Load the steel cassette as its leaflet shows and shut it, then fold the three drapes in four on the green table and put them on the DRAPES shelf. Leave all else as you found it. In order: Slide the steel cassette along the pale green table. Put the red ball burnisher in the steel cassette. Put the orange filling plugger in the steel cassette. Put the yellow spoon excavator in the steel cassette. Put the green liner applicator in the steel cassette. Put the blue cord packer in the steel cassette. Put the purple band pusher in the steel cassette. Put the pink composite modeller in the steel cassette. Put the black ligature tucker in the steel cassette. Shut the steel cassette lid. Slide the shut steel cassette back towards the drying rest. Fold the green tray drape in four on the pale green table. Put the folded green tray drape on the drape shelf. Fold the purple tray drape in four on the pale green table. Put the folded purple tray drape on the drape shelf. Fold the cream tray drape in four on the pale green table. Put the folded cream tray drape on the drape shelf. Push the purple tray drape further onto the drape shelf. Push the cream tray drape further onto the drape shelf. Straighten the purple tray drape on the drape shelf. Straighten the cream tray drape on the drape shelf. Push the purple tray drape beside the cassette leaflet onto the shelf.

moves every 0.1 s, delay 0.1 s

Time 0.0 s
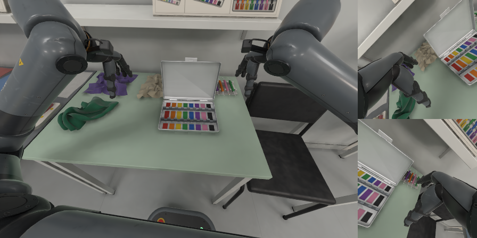C550 R556564348500600501513499599096t517487622i529606624m506607625r482607621e615559271 L449562344499600501488500401096t517513622i529394623m506393625r482393621e387572284 E507550

hold
E498490
E494465
E488432
E483402
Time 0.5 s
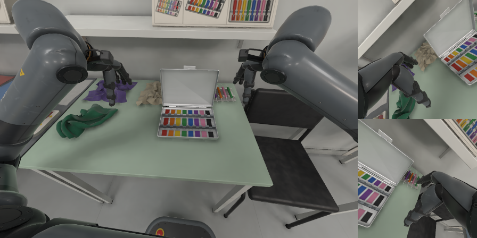C545 R554565348500600501511499599096t517487622i529606624m506607625r482607621e615560272 L448563342499600501489500401096t517513622i529394623m506393625r482393621e386574281 E506545

E480386
E480388
E484409
E490443
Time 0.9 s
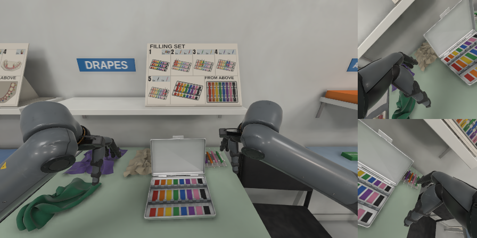C518 R544576349500600501503499600096t517487622i529606624m506607625r482607621e611571278 L439574334499600500497500400096t517513622i529394623m506393625r482393621e382584268 E501518

hold
hold
hold
hold
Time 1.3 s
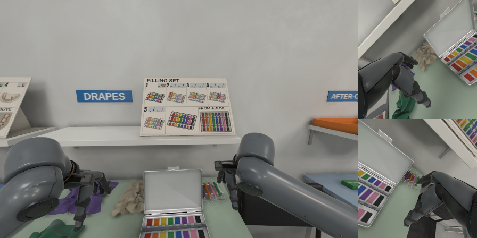C510 R541579350500600501501499600096t517487622i529606624m506607625r482607621e610574280 L436577333499600500499500400096t517513622i529394623m506393625r482393621e381588266 E500510

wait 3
Rm500493500r500499500
Rm500467495r502480501
Rm500445474r504448487
Ri500499500m500448458r505437458
Rm500471461r503457448
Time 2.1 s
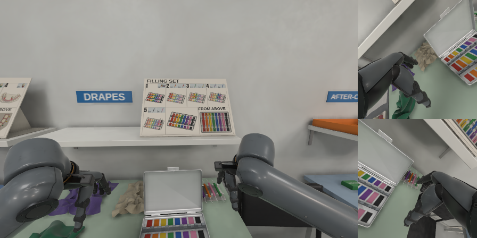C510 R541579350500600501501499600086t517487622i529606624m506573618r484583621e610574280 L436577333499600500500500400096t517513622i529394623m506393625r482393621e381588266 E500510

Rr501485461
Rm500497491r500498486
Rm500499494r500500494
E499502
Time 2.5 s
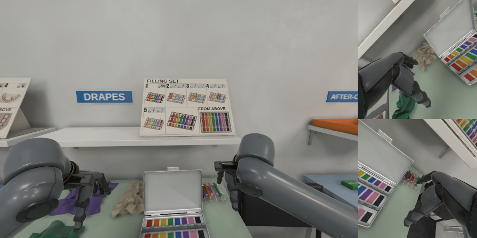C510 R541579350500600501501499600071t517487622i529605624m506544579r487540570e610574280 L436577333499600500500500400096t517513622i529394623m506393625r482393621e381588266 E500510

E494519
E486547
E478577
E474593
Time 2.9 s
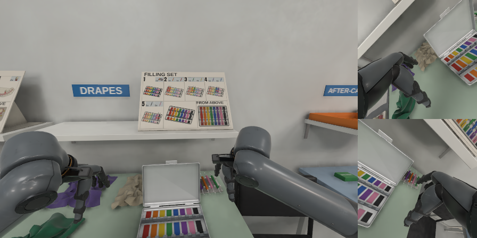C514 R539578350500600501499499600071t517487622i529605624m506544575r487540567e608573283 L434575331499600500502500400096t517513622i529394623m506393625r482393621e380586263 E499514

E475589
E482564
hold
hold
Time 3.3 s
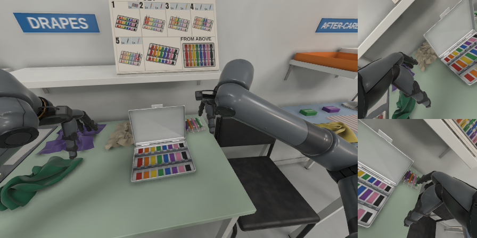C535 R525569356500600501488499599071t517487622i529605624m506544575r487540567e602564296 L423567326499600500512500401096t517513622i529394623m506393625r482393621e377578252 E493535

hold
hold
hold
hold
R500501501501498500500t500502501i500499501
